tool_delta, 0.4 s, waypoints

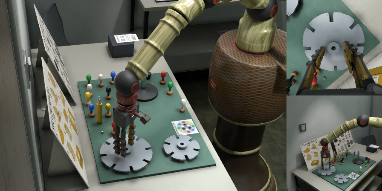R -18 1083 1151, 1 100 0, -54 0 -84, 54. Base. Camera 1146, 3 60 80, 100 -4 0

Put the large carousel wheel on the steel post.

R500499510500500500475 B500500500
